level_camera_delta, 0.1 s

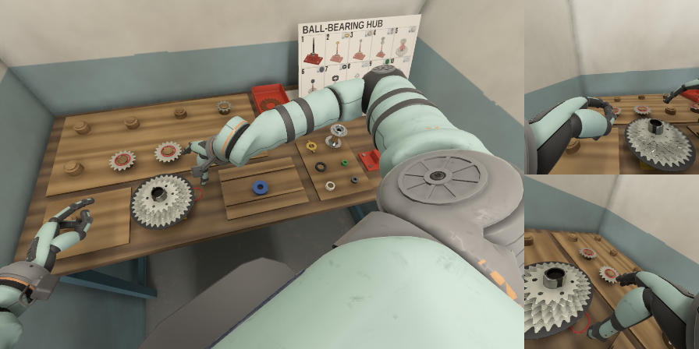R -138 481 311, -26 95 -18, -57 0 82, 81, tips 15 4 106, 20 105 96, 3 109 100. L -296 441 152, 46 71 53, 61 18 -77, 0, tips 27 -66 80, 24 -92 102, 4 -34 54. Base. Camera 578, 4 84 54, 100 -5 0

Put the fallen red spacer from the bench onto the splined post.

R504523503493500511500t500500500i500501500m500501501 L500500500t500500500i500501500m500500500 B500500500
